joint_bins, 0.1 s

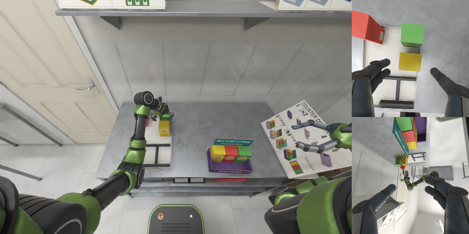R joints 69 29 109 85 -109 -160, 376 -483 1240, 26 83 -50, -96 23 -12, 60, tips 0 -39 145, 12 38 147, -12 38 147. L joints -8 24 100 38 -100 108, 628 91 1039, 26 -1 -97, 1 -100 1, 83, tips 0 51 145, 12 -50 147, -12 -49 147. Torso joints 677. Base. Head 0 50. Camera 109 12 1678, 64 -1 -77, 0 -100 1

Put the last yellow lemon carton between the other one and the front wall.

128 128 128 128 128 128 121 128 128 128 128 128 128 128 128 128 128 128 128 128 128 128 169 128 128 128 128 128 128 128 128 128 128 128 129 128 128 128
